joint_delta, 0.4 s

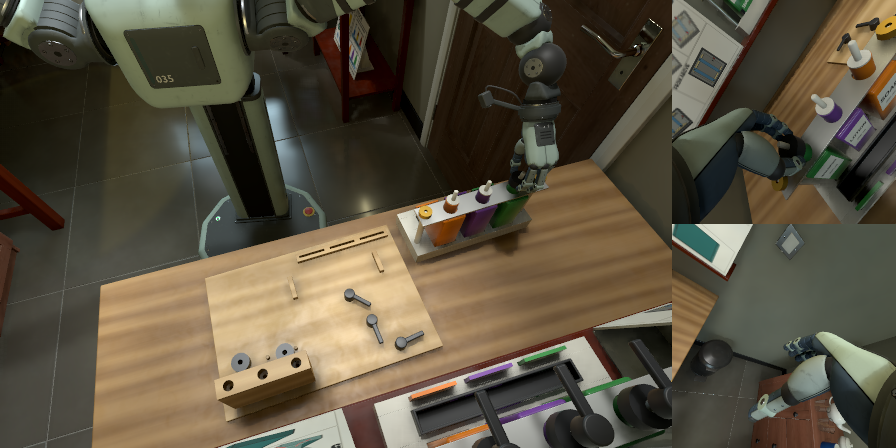R joints 169 36 40 88 78 -27 -37, 475 -328 1239, 1 1 -100, 96 -29 0, 81, tips 13 -10 103, 18 89 104, 3 90 105, -11 90 102. L joints 149 45 -65 78 -49 -22 -34, 367 646 950, -1 0 -100, -100 -9 1, 28, tips 14 -20 104, 20 -60 105, 5 -61 105, -8 -33 51. Torso joints 697. Base. Camera 813 277 1536, -54 1 -84, 7 100 -3

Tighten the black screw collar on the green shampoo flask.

R499500499498500500498500 L462732772151431064307486t499499500i500502500m500501500r500500499 B500500500
